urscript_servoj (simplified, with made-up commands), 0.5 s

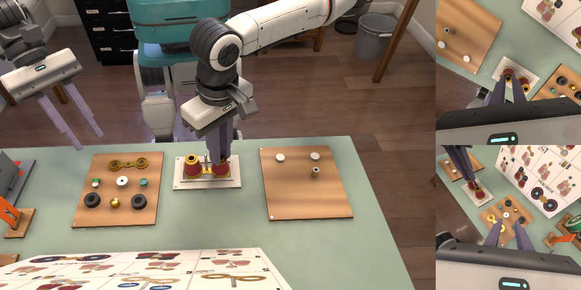R joints 18 48 -12 129 -120 83 3, 464 -209 117, 49 38 -79, 62 -79 0, 35. L joints 83 17 -87 80 -97 90 98, 504 57 68, 0 0 -100, 57 -82 0, 17. Torso joints 342. Base. Camera 890 24 559, -64 5 -76, 11 99 -3
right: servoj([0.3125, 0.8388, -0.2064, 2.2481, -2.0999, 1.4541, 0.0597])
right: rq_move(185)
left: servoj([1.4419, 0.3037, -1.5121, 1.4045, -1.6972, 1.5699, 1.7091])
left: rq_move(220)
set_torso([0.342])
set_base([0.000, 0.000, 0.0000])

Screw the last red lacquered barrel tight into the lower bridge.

left: servoj([1.4620, 0.3056, -1.5417, 1.4050, -1.6735, 1.5481, 0.6528])
left: rq_move(255)
